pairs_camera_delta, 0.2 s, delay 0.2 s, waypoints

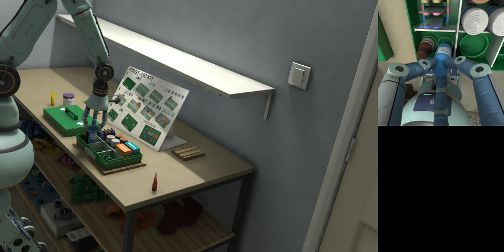R -393 2 1633, -27 87 41, 14 46 -88, 17, tips 0 -17 147, 14 7 147, -14 8 146. Base. Camera 779, 14 -92 -38

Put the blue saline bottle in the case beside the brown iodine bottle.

position x=-5 y=+32 z=+13 rotation rx=+0.0 ry=+0.1 rz=+0.0 grip=-15 thumb thumb_x=+0 thumb_y=+6 thumb_z=-2 index index_x=-8 index_y=-7 index_z=-4 middle middle_x=+6 middle_y=-4 middle_z=-3 | base forward=+0 left=+0 turn_left=+0.0
